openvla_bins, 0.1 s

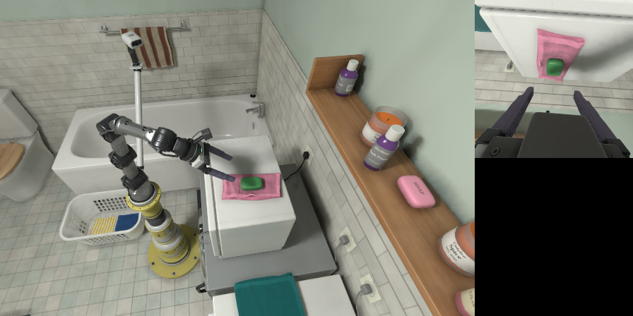R -26 33 791, 74 35 57, -12 -77 63, 78. Camera 1953, 1 -64 -77

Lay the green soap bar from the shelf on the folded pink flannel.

done
